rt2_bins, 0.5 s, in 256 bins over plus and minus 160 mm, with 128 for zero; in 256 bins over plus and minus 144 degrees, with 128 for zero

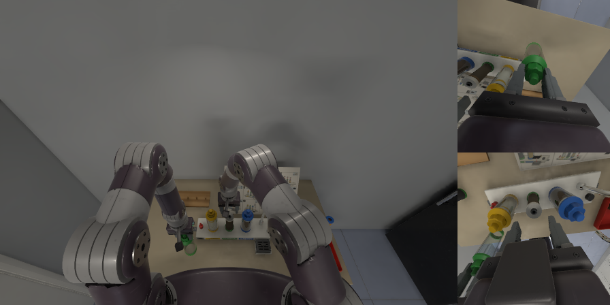R 434 3 229, -1 -1 -100, 5 -100 1, 59. L 313 190 231, -1 0 -100, -3 100 0, 37. Base. Camera 25 3 1014, 71 0 -70, 1 -100 0

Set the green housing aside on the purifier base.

0 128 128 115 128 128 126 96 128 130 86 128 128 127 182 128 128 128
